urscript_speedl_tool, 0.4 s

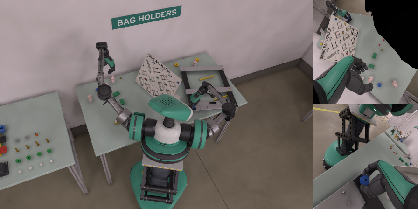R 416 1605 1207, 1 100 1, -82 1 -58, 25, tips 14 28 124, 24 67 125, 7 68 125, -10 41 58, -21 40 52. L -308 1295 1279, -46 89 2, -89 -46 4, 44, tips 15 -17 125, 21 -76 125, 4 -76 125, -12 -77 122, -27 -79 109. Base. Camera 1652, 5 80 60, 100 -6 0

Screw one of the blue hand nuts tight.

speedl(in_tool([0.001, 0.001, 0.000, 0.01, 0.02, 2.06]), a=5) # right
rq_move(229) # right
set_thumb([0.000, -0.014, 0.008]) # right
set_index([0.001, 0.006, 0.001]) # right
set_middle([0.000, 0.005, 0.003]) # right
set_ring([-0.002, 0.004, -0.004]) # right
set_little([-0.001, 0.003, -0.003]) # right
speedl(in_tool([0.000, 0.000, 0.000, 0.00, 0.00, 0.00]), a=5) # left
rq_move(138) # left
set_thumb([0.000, 0.000, 0.000]) # left
set_index([0.000, 0.000, 0.000]) # left
set_middle([0.000, 0.000, 0.000]) # left
set_ring([0.000, 0.000, 0.000]) # left
set_little([0.000, 0.000, 0.000]) # left
set_base([0.000, 0.000, 0.000])
